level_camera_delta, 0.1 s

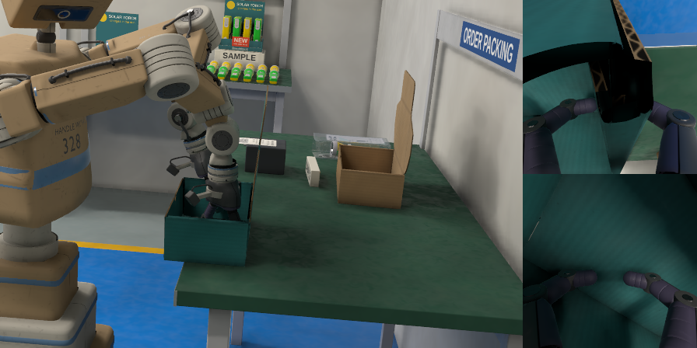R -32 566 1521, 7 100 7, -61 -1 79, 28, tips 0 -22 130, 0 22 130. L -43 546 1708, 40 92 1, 2 -2 100, 18, tips 0 14 127, 0 -21 129. Base. Camera 1347, 2 26 97, 100 -8 0

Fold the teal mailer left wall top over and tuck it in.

R498506498499500500509t500499501i500508506 L500501501500500500482t500491496i500518491 B500500500
